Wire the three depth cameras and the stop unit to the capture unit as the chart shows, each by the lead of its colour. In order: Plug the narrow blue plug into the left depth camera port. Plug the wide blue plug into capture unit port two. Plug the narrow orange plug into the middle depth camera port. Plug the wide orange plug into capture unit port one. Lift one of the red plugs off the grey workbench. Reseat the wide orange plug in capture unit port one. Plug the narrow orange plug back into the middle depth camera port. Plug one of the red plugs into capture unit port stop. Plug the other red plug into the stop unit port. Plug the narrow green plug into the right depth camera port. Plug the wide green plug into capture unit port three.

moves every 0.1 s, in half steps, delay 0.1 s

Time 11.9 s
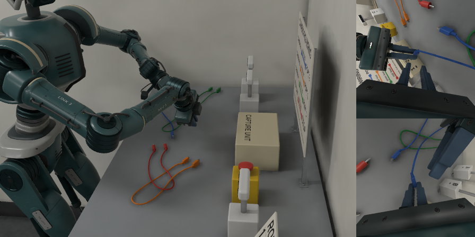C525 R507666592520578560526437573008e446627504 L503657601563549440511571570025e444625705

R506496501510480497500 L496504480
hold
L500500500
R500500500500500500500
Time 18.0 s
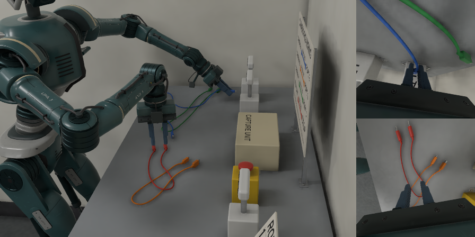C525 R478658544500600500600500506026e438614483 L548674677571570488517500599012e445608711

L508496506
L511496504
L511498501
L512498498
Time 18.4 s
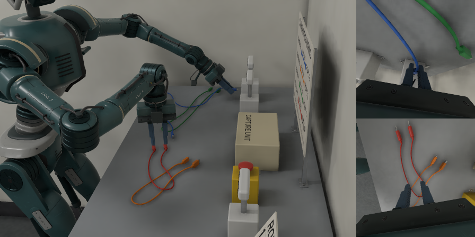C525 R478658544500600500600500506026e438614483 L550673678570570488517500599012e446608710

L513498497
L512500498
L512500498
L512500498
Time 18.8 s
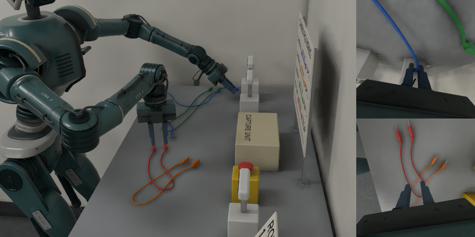C525 R478658544500600500600500506026e438614483 L553672677570570488517500599012e447608709

L513498497
L516498497
L519498497
L522500498
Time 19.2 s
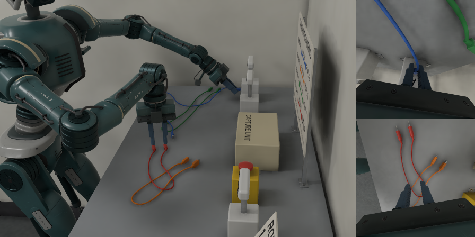C525 R478658544500600500600500506026e438614483 L554672677570571488517500599012e449609708

L522500498
L501502502500500500500
L501500502
hold
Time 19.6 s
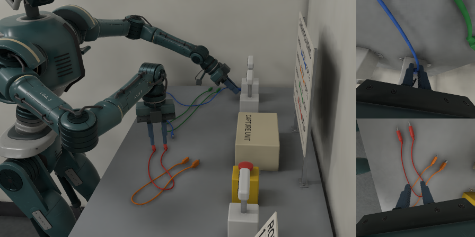C525 R478658544501600500600499506026e437614483 L555672677570571488517500598012e450609707

hold
hold
hold
L500500500500498497500
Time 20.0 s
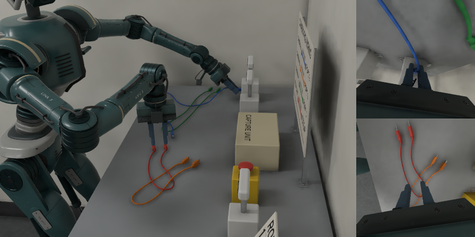C525 R478658544500600500600500506026e438614483 L555672677569571488517500598012e449609707

L496500501
hold
hold
hold
L500498500
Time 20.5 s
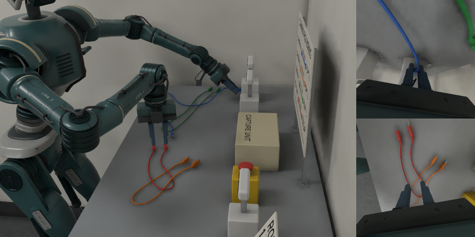C525 R478658544500600500600500506026e438614483 L555672677570570488516500599012e449609707

hold
hold
hold
L498498501500500500515
L498498501500500500511
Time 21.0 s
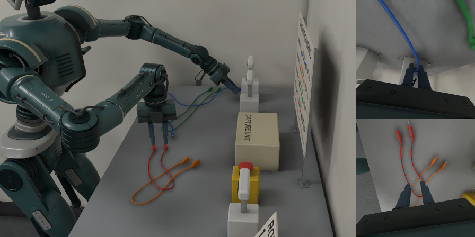C525 R478658544500600500600500506026e438614483 L555672677570570488516500599012e449609707

hold
hold
R502502512 L490494500
R505504540 L467474504
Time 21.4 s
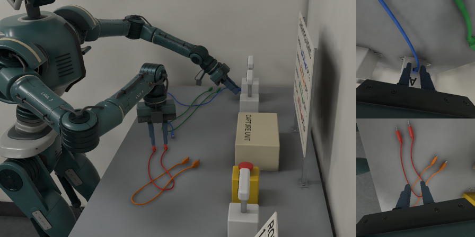C525 R478658544500600500600500506026e438614483 L554672677570570488516500599023e449609708

R509508570 L443454500494500499500
R514510595 L427446480481500503500
R517514605 L419450456468500506507
R516514607 L418460430457502507500
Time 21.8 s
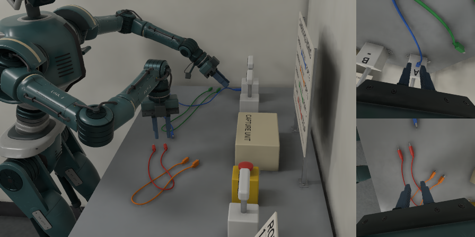C525 R481660560500600500600500506026e445616493 L542663675570570483516508598023e440604714

R516512607e540502589 L421468415450502508500
R517512608e534498591 L423472410448500509500
R516520604500500497500e527502595 L422472409448500509500
R514538592e513514585 L423472408447500508500
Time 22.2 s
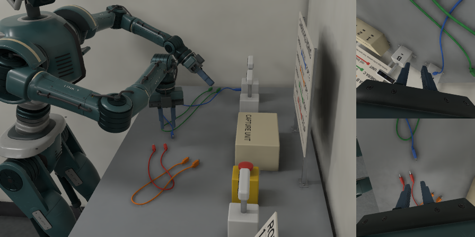C525 R484663583500600500600501506026e454617513 L525656658566563460515542590030e430600720

R511554569502500499500e504520564 L427474415450502508500
R507558536 L442480434460502508500
R502548512 L462486454473502505500
R500528500 L481494474
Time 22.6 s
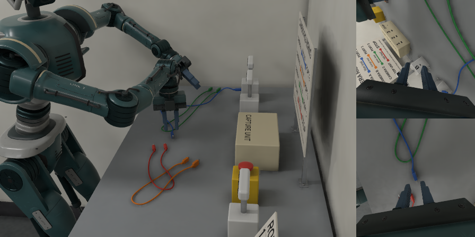C525 R486674595500600499600500505026e456620527 L512651643563551441513568572030e424598722

L492498491496500501500
hold
hold
hold
hold
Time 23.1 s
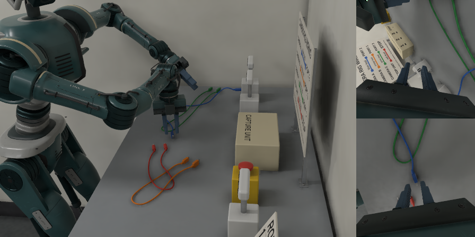C525 R486676595500600500600500505026e455622527 L510651641563549439512571569030e424598722

R501502502500494500500
R503508500500490500500
R503516500500486500500
R503524500500488500500
R503524500500492500500
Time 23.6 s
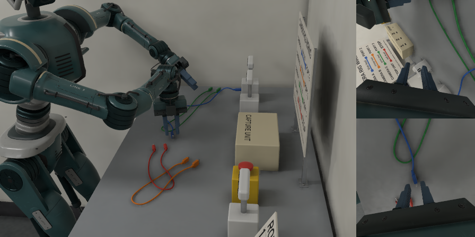C525 R487678595500600500599500512026e455622527 L510651641562549439512571569030e424598722

R501520502500498500474
R500512500
R500504500500500500500
hold
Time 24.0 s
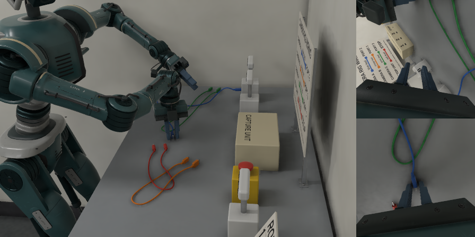C525 R487682595500600500599500515020e454624528 L510651641562549439512571569030e424598722

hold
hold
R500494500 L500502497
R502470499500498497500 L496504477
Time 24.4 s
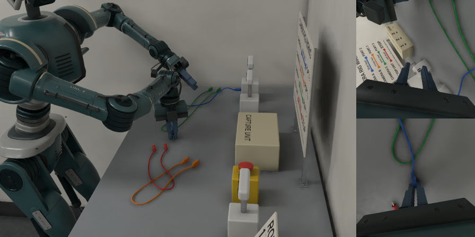C525 R487682595500600500599500515008e454624528 L510651641562549439512571569030e424598722

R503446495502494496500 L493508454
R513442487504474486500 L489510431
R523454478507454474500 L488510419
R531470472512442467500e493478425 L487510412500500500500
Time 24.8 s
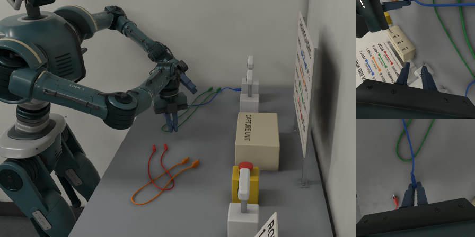C525 R488674594503600501598497519009e455620525 L510652635563549439512571570030e428602720

R531482469517438468500 L487510412
R531488469521438469500 L487510412
R531490472523440471500 L486510411
R531490472526440475500 L486512411
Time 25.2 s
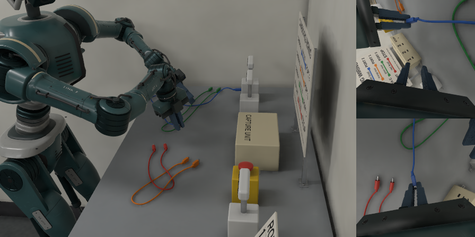C525 R495668587525595520575468558008e452618508 L507654614563549439512571569030e438614713

R530492470529438479500 L487512412
R531492469530440483500 L487512415
R531492472531442484500 L488510416e542548434
R526492475529450489500 L490508428
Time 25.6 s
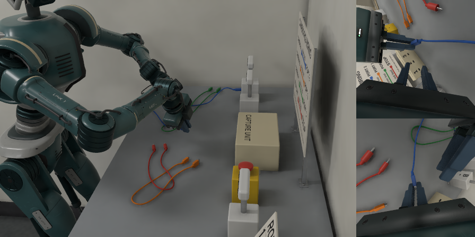C525 R501666581524583550538444574008e443621494 L504657595563549439512571570030e447628701

R520496481522460492500 L491506442
R512496490515474496500 L493504467
L497502487
R500500500
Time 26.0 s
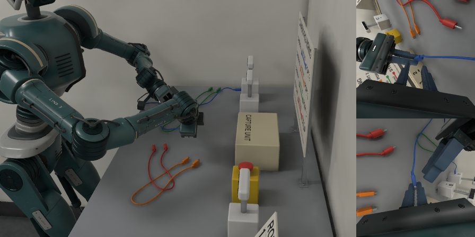C525 R506665577512571570513429569008e441625492 L502658583563549439512571570030e453634690

hold
hold
L502510493
L503520482
L504526473
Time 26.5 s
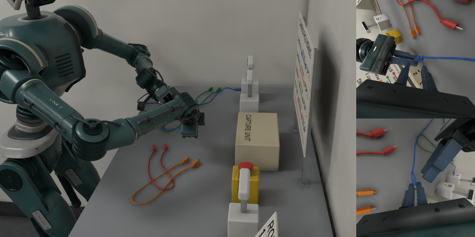C525 R506665577512570570512429569008e441625493 L502659582563549439512571570030e453635689

L504524473502500499500
L502520477
L500518482500500500470
L501516486
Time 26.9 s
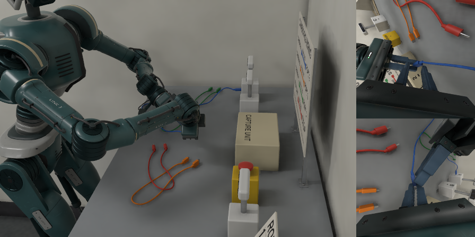C525 R506666575512572568512431571008e441625492 L503663578563549440512570570030e454639685

L500510487
hold
L502504490498502501500
hold
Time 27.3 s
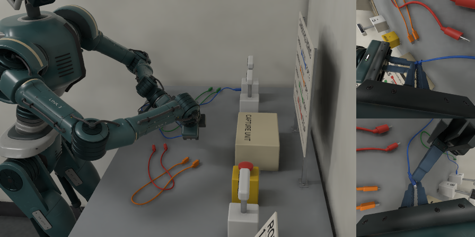C525 R507666574513572568511431571010e440624492 L502664577563549440512570570002e453640684

hold
hold
L506500501
L505494506500500500532
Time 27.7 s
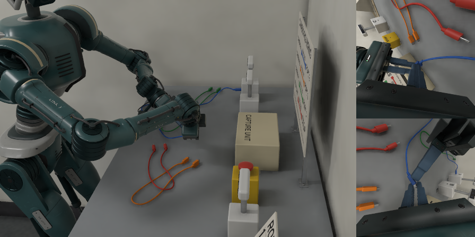C525 R507666575513572568511430571009e440625492 L502664577562549440512570570000e453640684

L505488512
L502486512
L501486517e502484514
L500488516e500484516
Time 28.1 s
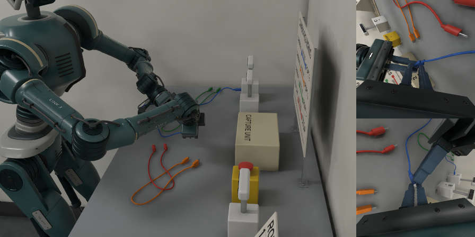C525 R506665577512571570512429570008e441625493 L502662579562550439512570570021e453638686

L499492508e500492510
L500496503e500498503
hold
hold
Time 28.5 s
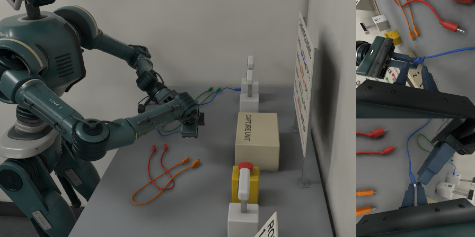C525 R506665577512570570512429569008e441625493 L502660581562549440512570570032e454636688

hold
L495506504497512484500
L488510507493526467500
L482514510490532459500
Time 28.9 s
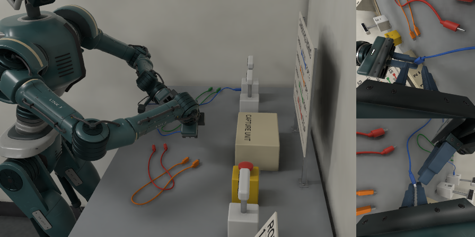C525 R506665577512570570512429569008e441625493 L502660581563546437517570569032e452636689

L482514507487532462500
L489516496491522476500
L498516486
L506512479
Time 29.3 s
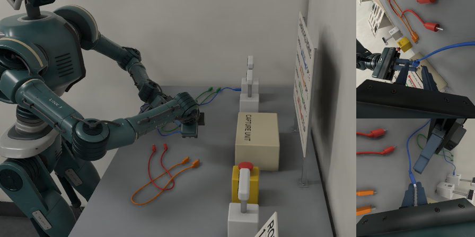C525 R506665577512570570512429569008e441625493 L499664582557526422547566558032e442640695

L506512482
L504510486
L501508489500500500468
L501504494
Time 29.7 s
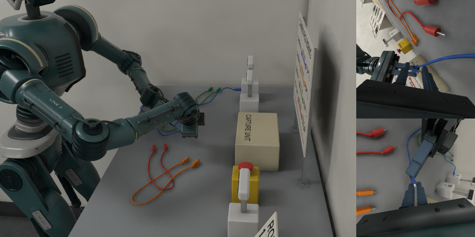C525 R506665577512570570512429569008e441625493 L500666579557526422548566557032e443643692

hold
hold
hold
hold
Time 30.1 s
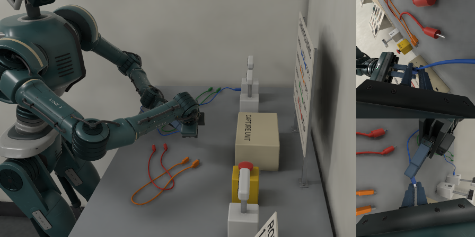C525 R506664577512570570512429569008e441625493 L500667578557526422548566557016e443643691

hold
hold
R500500500500500500515
R500500500500500500512
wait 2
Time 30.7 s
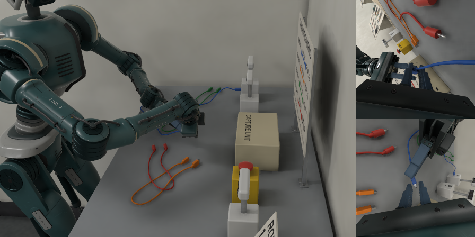C525 R506664577511570570512429569020e441625493 L500666578557526422548566557016e443643691

R501492492
R503474472
R500454453 L510500500512496498500
R493444441 L525498502530492496500e558456488
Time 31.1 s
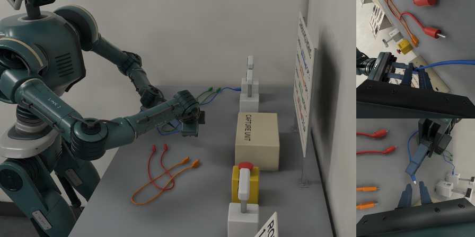C525 R506661573512570570512429569020e440624491 L501667578557526422548566558016e443643691

R485442429496496501506 L542496504549486496500e585434474
R479444409488488502500 L552498509562480500500
R477464394478472502500 L555500509569476508500
R474504384466452502500 L557502510570472512500
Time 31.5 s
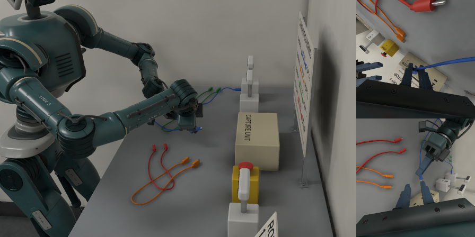C525 R502649556508574567508433574026e436617482 L509666579565550443541540582016e458632685

R473532382457440499500e510464497 L565510503564470517500
R474544384454436494500 L574526496555470519500
R478540396458442490500 L572536490538478515500
R482532419468452490500 L555540485519488507500e515494430
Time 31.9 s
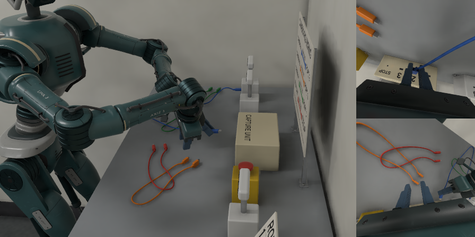C525 R497655533487590541472457586026e436610480 L523669579565575484520504598016e472624664

R488520448478470492500 L537530488
R494508477489486496500 L516516494
hold
hold
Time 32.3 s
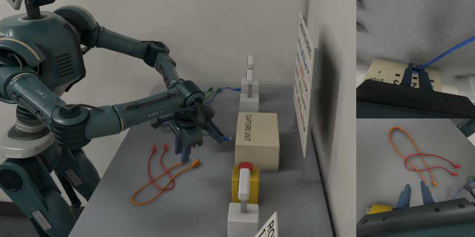C525 R494658524486595527455469584026e435608478 L530674577564577490516499599016e474623654

hold
L503498500
L505496503
L507492505498500501500
L507492505
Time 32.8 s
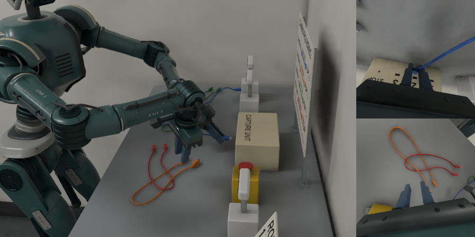C525 R494658524485595527455469584026e435608478 L530674577564576490516499599016e474623654

L508492504
L508494506
L509494505
L511496501
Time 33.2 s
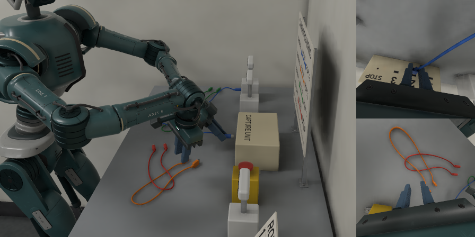C525 R494658524485595527455469584026e435608478 L532672578563577489516500599016e474622655

L512498498
L512500498
L512500498
L512500498
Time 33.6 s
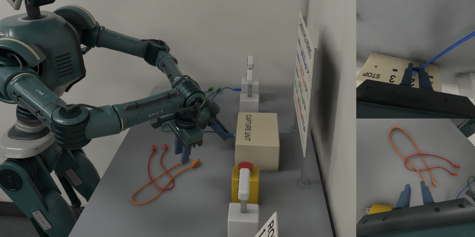C525 R494658524485595527455469584026e435608478 L534672578563577489517500599016e475622655

L513500497
L516500497
L517500496
L522500495
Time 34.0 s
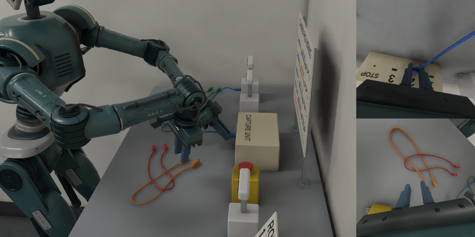C525 R494658524485595527455469584026e435608478 L535672578563577490516500599016e475622654

L525500495
L522500495
L527500495
L503502500499500498500
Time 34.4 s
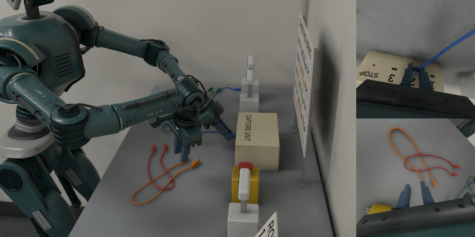C525 R494658524486595527454469584026e435608478 L536672578562578490516500599016e475621653

hold
hold
hold
hold
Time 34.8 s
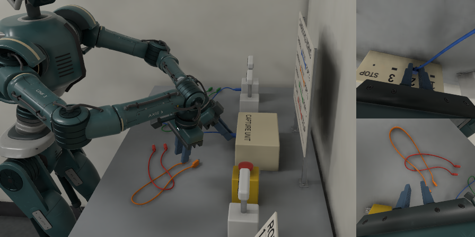C525 R494658524485595527455469584026e435608478 L536672578562577490516500599016e475622653

hold
L499500498499502498500
L497500500
L494500499
hold
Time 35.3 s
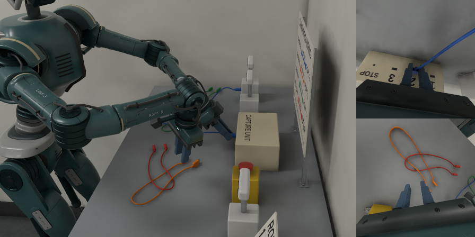C525 R494658524485595527455469584026e435608478 L536672578563577489516501599016e475622654

hold
L500500500500500500500
hold
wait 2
L498500501500500500515
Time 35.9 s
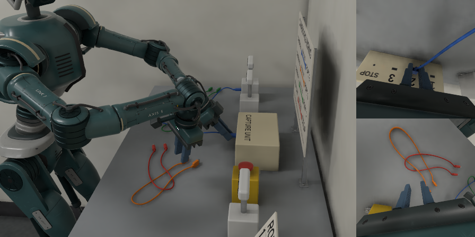C525 R494658524485595527455469584026e435608478 L536672578563577489516501599016e475622654

L498500501500500500511
hold
hold
R501500502 L499498498
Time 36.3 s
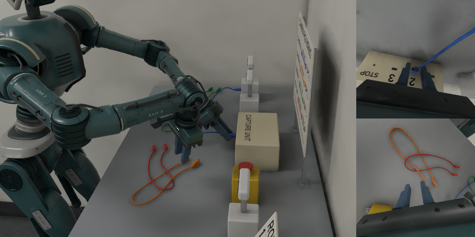C525 R494658524485595527455469584026e435608478 L536672578563577489516501599027e475622654

R504504523495492497500 L481478503
R508508553489482493500 L458454509
R514512582484472490500 L439440527484500500500
R517514595481468487500 L430442547467500501503
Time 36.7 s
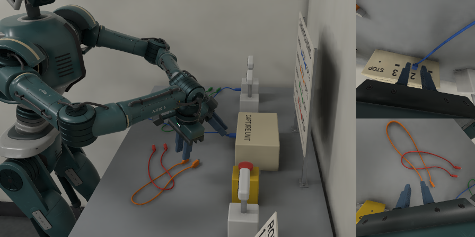C525 R496660531486597521447475581026e438609481 L530666579563577488517502599027e475621657

R517516602480466483500 L428452570450500502500e450506643
R517516605482464481500 L430460579437498503500e424506659
R517532595485468482500 L430466584433496504496
R514550582487472485500 L431468583433496504500
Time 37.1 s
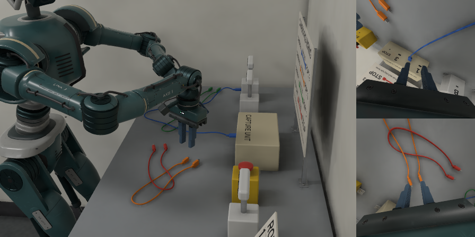C525 R499663550493600507428490569026e448609495 L518657591563569465516533593030e465622684

R508560550492482491500e516518544 L439472571443496503500
R504556520 L454478554456498503500
R503536500 L473488530474500503500
R499516498502500499500
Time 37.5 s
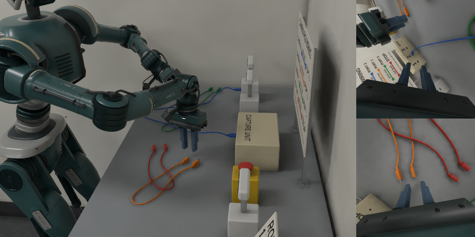C525 R501675561499600499419500559026e453613505 L505651607563550441512569571026e443619708

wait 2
L500500500
hold
R499502498
R495506491500502500500
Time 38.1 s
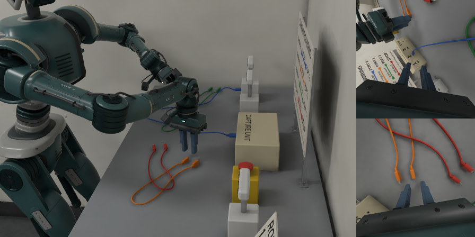C525 R501676561500600500419500559026e452614505 L504651608562549439512570570026e441618710

R494512487500504500500
R494520487500506500500
R495526491
R497524497
